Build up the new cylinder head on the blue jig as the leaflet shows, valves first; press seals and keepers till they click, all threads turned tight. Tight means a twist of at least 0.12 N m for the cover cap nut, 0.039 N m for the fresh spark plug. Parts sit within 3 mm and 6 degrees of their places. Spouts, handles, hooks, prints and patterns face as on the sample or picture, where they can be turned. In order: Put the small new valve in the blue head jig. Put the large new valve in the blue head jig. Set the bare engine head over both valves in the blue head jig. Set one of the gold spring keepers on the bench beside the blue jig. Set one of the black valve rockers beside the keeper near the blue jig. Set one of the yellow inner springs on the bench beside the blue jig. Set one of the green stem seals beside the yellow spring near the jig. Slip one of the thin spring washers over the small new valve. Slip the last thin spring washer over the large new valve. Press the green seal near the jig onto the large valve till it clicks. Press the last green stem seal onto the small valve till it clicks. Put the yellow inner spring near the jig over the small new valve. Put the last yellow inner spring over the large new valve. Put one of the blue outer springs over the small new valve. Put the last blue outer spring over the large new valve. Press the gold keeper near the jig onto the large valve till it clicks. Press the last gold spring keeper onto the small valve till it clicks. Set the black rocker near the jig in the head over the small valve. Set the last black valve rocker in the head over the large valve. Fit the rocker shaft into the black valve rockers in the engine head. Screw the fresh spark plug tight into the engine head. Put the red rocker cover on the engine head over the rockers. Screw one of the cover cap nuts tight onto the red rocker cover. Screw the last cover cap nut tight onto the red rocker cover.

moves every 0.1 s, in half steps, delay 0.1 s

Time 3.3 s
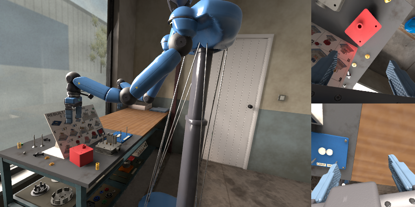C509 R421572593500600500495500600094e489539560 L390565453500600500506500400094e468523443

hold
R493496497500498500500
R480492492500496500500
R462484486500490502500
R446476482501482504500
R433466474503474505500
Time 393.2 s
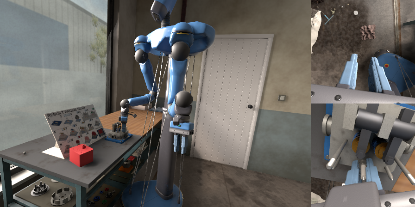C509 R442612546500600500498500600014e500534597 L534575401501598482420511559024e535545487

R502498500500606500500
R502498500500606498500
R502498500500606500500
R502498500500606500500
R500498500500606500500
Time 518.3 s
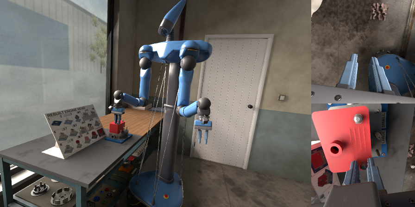C509 R430594539500600500599500483019e475556602 L577586454505598483408511539024e558556537

R500500500502394500500
R500500500500392500500
R500500500500392500500
R500500502500390500500
R500498502500390500500
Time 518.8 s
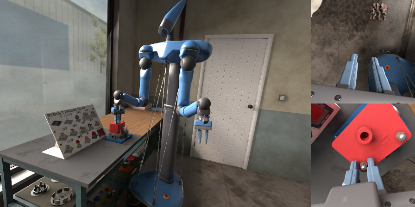C509 R430594539500600500570500571019e475556602 L577586454505598483408511539024e558556537

R502498500500390500500
R502500500500390500500
R500500500500390500500
R498500500500392500500
R500500500500392500500
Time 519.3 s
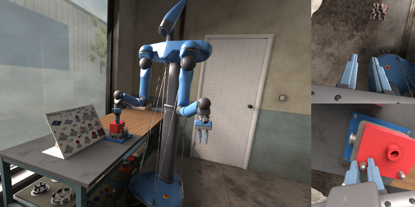C509 R430594539500600500474500597019e475556602 L577586454505598483408511539024e558556537

R500500500500390500500
R500498500500390502500
R500498500500390502500
R500500500500390500500
R500500500500390500500
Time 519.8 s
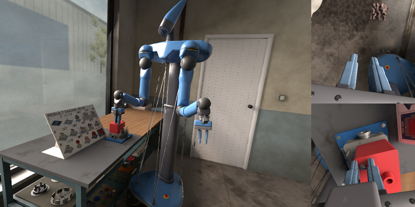C509 R430594539500600500404500527019e475556602 L577586454505598483408511539024e558556537

R500500500500390500500
R500500500500390500500
R500500500500392500500
R500498500500392502500
R500498500500390502500
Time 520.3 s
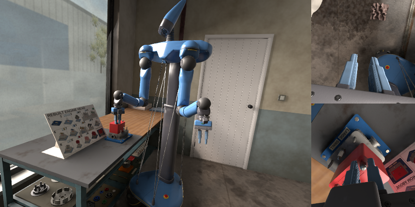C509 R430594539501600500427500431019e475556602 L577586454505598483408511539024e558556537

R500500502500400500500
R500500502500418500500
R500500500500442500500
R500500500500468500500
R500500500500488500500
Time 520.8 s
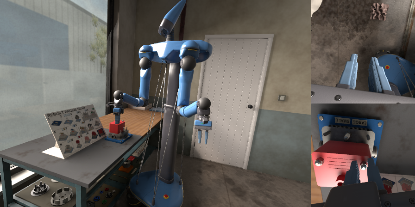C509 R430594539500600500501500400019e475556602 L577586454505598483408511539024e558556537

R500498500500496500500
hold
hold
R500500500500502500490
hold
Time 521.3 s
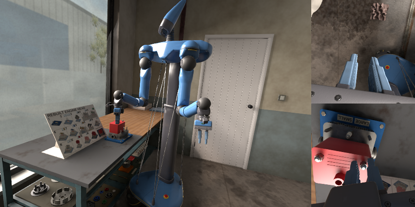C509 R430594539500600500508500400019e475556602 L577586454505598483408511539024e558556537

hold
hold
hold
hold
R500500500500514500500
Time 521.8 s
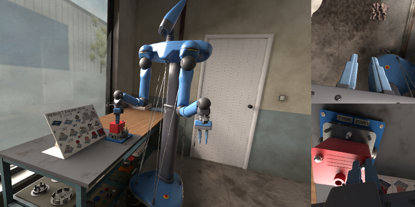C509 R430594539500600500507500400012e475556602 L577586454505598483408511539024e558556537

R500500500500538500500
R500500500500566500500
R500500500500590500500
R500500500500602500500
R500500500500604500500
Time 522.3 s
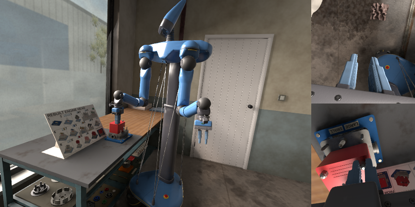C509 R430594539500600500453500412012e475556602 L577586454505598483408511539024e558556537

R500500500500606500500
R500500500500606500500
R500500500500606500500
R500500500500606500500
R500500500500606500500
